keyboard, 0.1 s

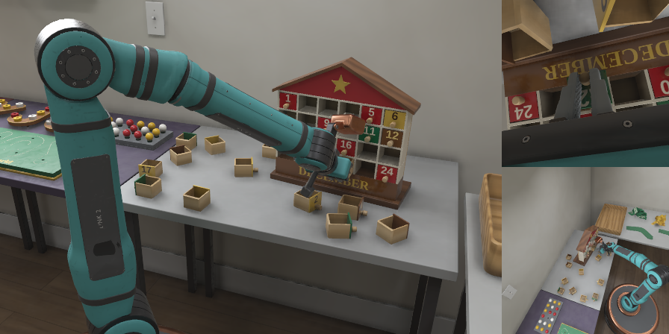R 231 590 1194, 37 64 67, -88 0 48, 13. Base. Camera 671, 0 43 90, 100 -1 0

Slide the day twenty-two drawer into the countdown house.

> d4 r1 w7 i2 l1 x4
